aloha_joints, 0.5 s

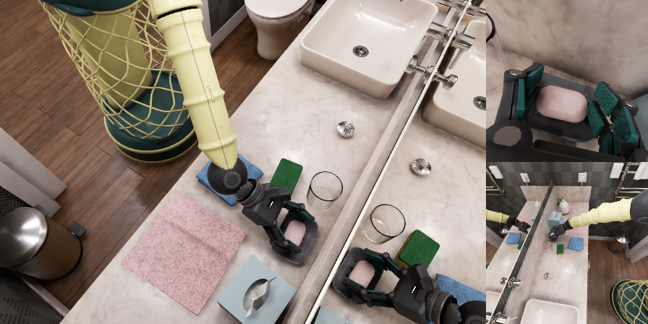R joints 110 4 -24 71 -60 31 -117, 1059 -441 58, 79 9 -61, 11 -99 0, 71. Torso joints 680. Camera 1074 -704 829, -26 40 -88, 84 55 0
[1.926, 0.061, -0.418, 1.239, -1.052, 0.544, -2.038, 0.63, 0.680]

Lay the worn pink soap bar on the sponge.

[2.098, -0.050, -0.425, 1.533, -0.924, 0.604, -2.170, 0.56, 0.680]
